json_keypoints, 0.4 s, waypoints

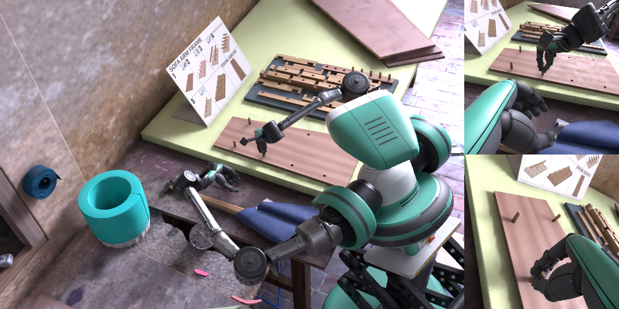R 604 66 88, 4 -2 -100, 89 -45 4, 0, tips 15 38 124, 24 51 126, 7 55 126, -10 42 58, -22 41 52. L 499 295 172, -48 -46 -75, -70 71 1, 31, tips 15 -24 124, 22 -70 126, 4 -70 125, -13 -71 121, -27 -72 109. Base. Camera -406 944 1445, 57 -41 -71, -68 -73 -12
{"right": {"points": [599.3, 68.4, 208.4, 594.9, 70.2, 88.0, 612.9, 61.1, 88.9], "thumb": [15.5, 37.7, 124.2], "index": [24.1, 50.9, 125.7], "middle": [6.7, 54.8, 125.8], "ring": [-10.1, 42.1, 57.8], "little": [-21.9, 41.4, 52.4]}, "left": {"points": [556.2, 349.9, 261.7, 481.0, 312.9, 172.1, 516.9, 276.5, 171.6], "thumb": [14.8, -23.7, 124.4], "index": [21.5, -69.5, 125.9], "middle": [3.6, -70.2, 125.1], "ring": [-13.0, -70.6, 121.2], "little": [-27.1, -72.4, 109.0]}, "base": [0.0, 0.0, 0.000]}

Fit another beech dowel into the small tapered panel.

{"right": {"points": [599.3, 68.7, 202.2, 595.0, 70.5, 81.9, 612.8, 61.5, 82.7], "thumb": [13.8, 44.8, 122.1], "index": [23.5, 49.1, 124.9], "middle": [5.8, 49.0, 123.0], "ring": [-10.3, 41.7, 58.5], "little": [-21.5, 41.4, 52.3]}, "left": {"points": [556.2, 349.9, 261.4, 480.9, 313.0, 171.8, 517.1, 276.3, 171.3], "thumb": [14.9, -23.9, 124.4], "middle": [3.3, -70.4, 125.2], "ring": [-13.0, -71.5, 121.2], "little": [-27.2, -72.7, 109.0]}}
